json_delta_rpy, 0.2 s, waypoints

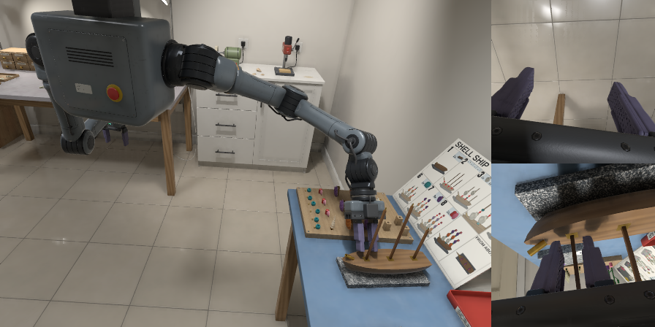R -114 -780 848, -61 -20 -76, 32 -95 0, 26. L 414 369 710, 0 0 -100, 0 100 0, 94. Base. Camera -758 -571 1430, 84 18 -51, 25 -97 6

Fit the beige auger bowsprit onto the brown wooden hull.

{"right": {"position": {"x": 60.4, "y": 46.4, "z": 20.0}, "rotation": {"roll": 0.2, "pitch": -0.1, "yaw": 0.6}, "grip": 0.31}, "left": {"position": {"x": 1.4, "y": 0.3, "z": 1.3}}, "base": {"forward": -0.1, "left": 0.5, "turn_left": 0.0}}
